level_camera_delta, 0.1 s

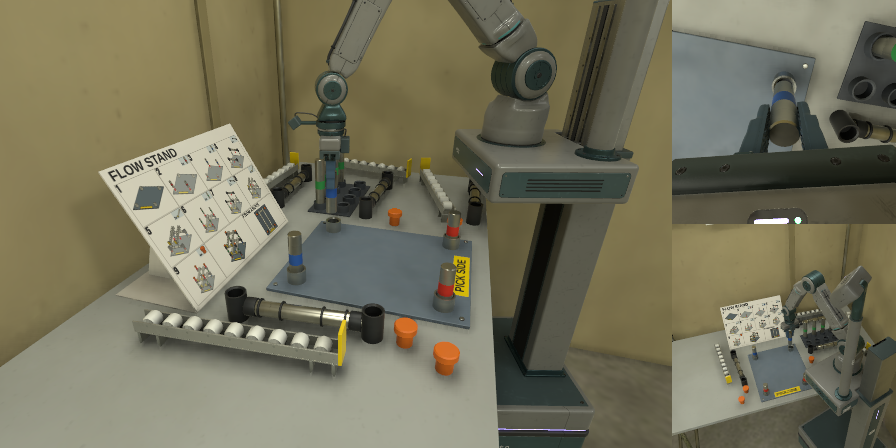R -14 336 949, -1 100 0, 4 0 100, 27. Base. Camera 1227, 0 43 90, 100 0 0

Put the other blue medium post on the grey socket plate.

R501502500500500500473
